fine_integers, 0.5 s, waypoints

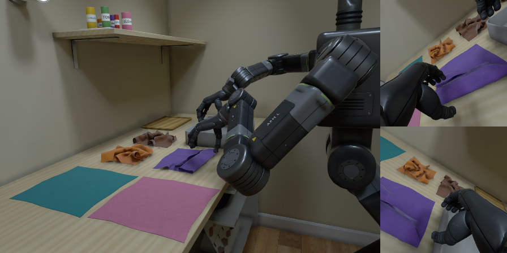R 478 -139 935, 12 17 -98, 99 1 12, 60, tips 15 9 125, 21 84 126, 4 84 125, -12 85 121, -28 87 110. L 427 37 879, 18 -5 -98, -98 -4 -18, 65, tips 15 -7 124, 21 -86 126, 4 -88 126, -12 -87 122, -28 -89 109. Base. Camera 77 939 1191, 40 -89 -24, -91 -41 -2
47780,-13875,93505,-21647,-22051,-3213,5965,1542,940,12467,2095,8390,12550,384,8419,12542,-1239,8484,12140,-2764,8709,10957,42673,3675,87895,-21858,21180,-2547,6516,1485,-680,12436,2121,-8623,12555,393,-8768,12579,-1230,-8737,12188,-2751,-8892,10931,0,0,0

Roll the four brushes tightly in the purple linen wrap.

48262,-15881,95194,-21985,-21748,-2540,5938,1549,949,12469,2090,8378,12564,391,8354,12550,-1232,8486,12122,-2753,8708,10957,41014,3223,88298,-20753,19866,-3452,6522,1498,-638,12443,2117,-8641,12555,389,-8765,12577,-1228,-8719,12187,-2765,-8902,10937,-9,-20,0
